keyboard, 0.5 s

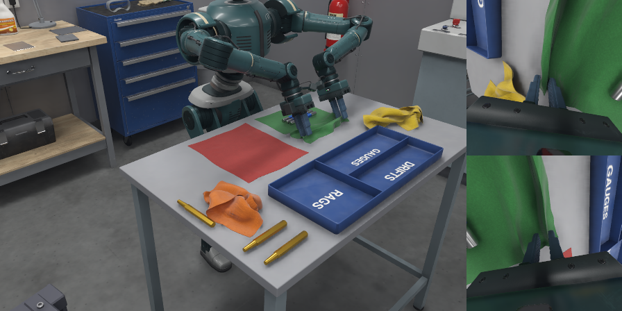R 234 644 1293, 32 88 -34, 58 -47 -66, 18. L 384 644 1420, 33 87 -37, -59 49 64, 17. Base. Camera 665, -1 49 87, 100 2 0

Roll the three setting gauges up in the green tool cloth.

R> a6 r17 w6 i2 j2 z7 L> a5 r16 w5 i2 j2 z7
